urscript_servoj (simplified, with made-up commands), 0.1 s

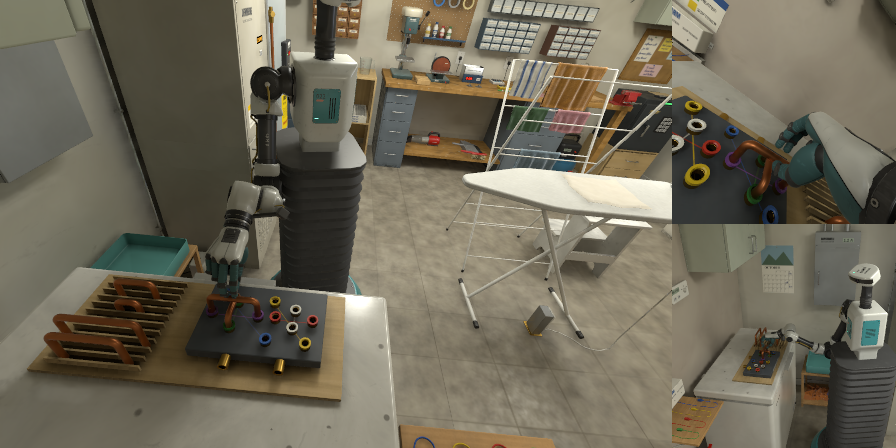R joints 16 4 106 -13 -61 16, 571 -293 130, 40 -11 -91, 88 -24 42, 18, tips 15 30 124, 24 63 125, 6 64 125, -10 41 63, -22 40 58. Torso joints 390. Base. Camera 1068 -203 695, -77 21 -61, 20 98 8
servoj([0.2778, 0.0621, 1.8442, -0.2253, -1.0664, 0.2821])
rq_move(206)
set_thumb([0.015, 0.030, 0.124])
set_index([0.024, 0.063, 0.125])
set_middle([0.006, 0.064, 0.125])
set_ring([-0.010, 0.041, 0.063])
set_little([-0.022, 0.040, 0.058])
set_torso([0.390])
set_base([0.000, 0.000, 0.0000])

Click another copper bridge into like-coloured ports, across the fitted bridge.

servoj([0.3063, 0.0699, 1.8422, -0.1971, -1.1324, 0.2683])
set_thumb([0.015, 0.031, 0.124])
set_ring([-0.010, 0.041, 0.065])
set_little([-0.021, 0.040, 0.059])
set_base([0.000, 0.000, 0.0002])
